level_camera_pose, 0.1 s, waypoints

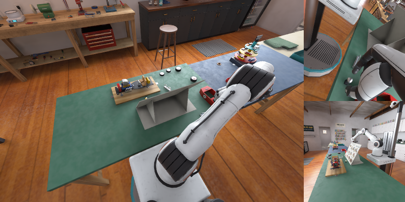R 485 683 466, 0 100 0, -96 0 -28, 23, tips 21 35 177, 22 97 178, 9 62 105, -14 57 94, -30 56 85. Base. Camera 733, 0 79 61, 100 0 0
R621671367500600500404500472023t500500500i500500500m500500500r500500500l500500500 B500500500

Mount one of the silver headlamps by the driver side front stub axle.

R621678366500600500404500472023
